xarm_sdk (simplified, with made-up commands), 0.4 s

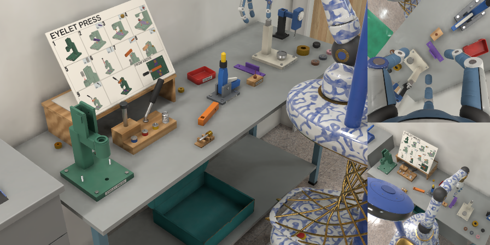R 475 -41 262, -25 0 -97, 91 34 -23, 78, tips 0 -52 147, 38 22 147, -38 22 147. Base. Camera -583 1507 1033, 57 -60 -56, -74 -67 -2
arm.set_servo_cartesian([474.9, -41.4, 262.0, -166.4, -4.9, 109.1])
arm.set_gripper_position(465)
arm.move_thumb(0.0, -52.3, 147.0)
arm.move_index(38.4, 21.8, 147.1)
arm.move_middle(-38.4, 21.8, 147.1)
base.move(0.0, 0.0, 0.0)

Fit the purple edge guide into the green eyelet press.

arm.set_servo_cartesian([509.6, -57.9, 198.3, -160.2, 3.9, 79.4])
arm.set_gripper_position(252)
arm.move_thumb(0.0, -35.3, 146.1)
arm.move_index(20.2, 12.3, 146.1)
arm.move_middle(-20.3, 12.3, 146.1)
base.move(0.0, -0.1, 0.0)
